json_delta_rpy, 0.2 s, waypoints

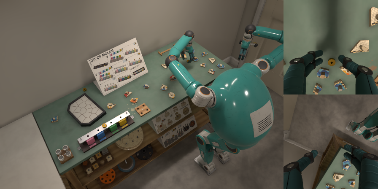R 287 -390 108, -1 -1 -100, -51 86 0, 67, tips 0 -43 145, 12 42 147, -12 42 147. L 547 -52 66, 0 1 -100, 96 28 0, 39, tips 0 29 146, 12 -28 147, -12 -28 147. Base. Camera -499 972 1354, 57 -31 -76, -55 -83 -7

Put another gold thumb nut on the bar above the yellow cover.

{"right": {"position": {"x": -0.1, "y": -0.2, "z": 0.0}, "rotation": {"roll": 0.1, "pitch": 0.0, "yaw": 0.0}, "grip": 0.54, "thumb": {"thumb_x": 0.0, "thumb_y": -0.3, "thumb_z": 0.0}, "index": {"index_x": 0.0, "index_y": 0.3, "index_z": 0.0}, "middle": {"middle_x": 0.0, "middle_y": 0.3, "middle_z": 0.0}}, "left": {"position": {"x": 10.2, "y": -36.6, "z": -6.1}, "rotation": {"roll": -0.4, "pitch": -0.3, "yaw": -0.7}, "thumb": {"thumb_x": 0.0, "thumb_y": 0.1, "thumb_z": 0.0}, "index": {"index_x": 0.0, "index_y": -0.2, "index_z": 0.0}, "middle": {"middle_x": 0.0, "middle_y": -0.2, "middle_z": 0.0}}, "base": {"forward": 0.0, "left": 0.1, "turn_left": 0.0}}
